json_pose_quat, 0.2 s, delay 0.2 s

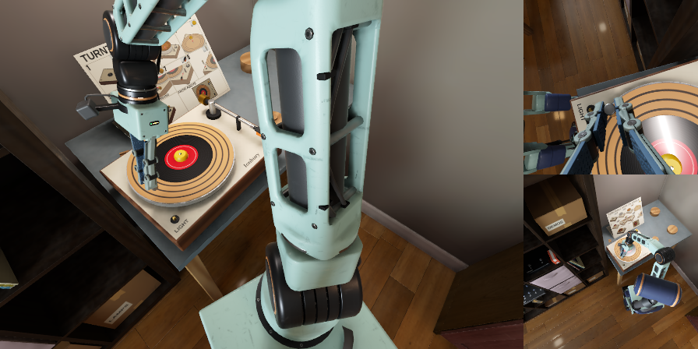R 391 163 996, -18 30 -94, 94 33 -7, 15. Base. Head -29 53. Camera -15 99 1441, 52 -29 -80, -49 -87 0
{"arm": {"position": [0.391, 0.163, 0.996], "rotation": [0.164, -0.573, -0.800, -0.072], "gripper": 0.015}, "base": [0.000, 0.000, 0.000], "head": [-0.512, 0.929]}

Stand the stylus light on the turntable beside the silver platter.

{"arm": {"position": [0.338, 0.149, 0.961], "rotation": [0.218, -0.458, -0.856, -0.100], "gripper": 0.007}}
